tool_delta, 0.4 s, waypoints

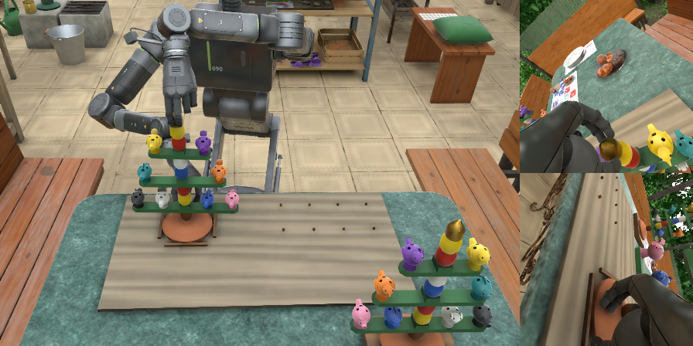R -211 953 1052, -22 86 -46, 89 -2 -46, 40, tips 14 19 124, 23 74 125, 6 75 125, -10 40 66, -21 39 60. L -193 615 977, 0 100 0, -14 0 99, 27, tips 16 -26 125, 24 -68 125, 6 -68 126, -10 -40 66, -22 -39 60. Base. Camera 999, 1 63 78, 100 -2 0

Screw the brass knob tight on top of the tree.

R502499508502501500506i500500500m501511504r500500499l500500500 L500499501500500588481t501478493i499509497m500511496r500500495l501499495 B500500500
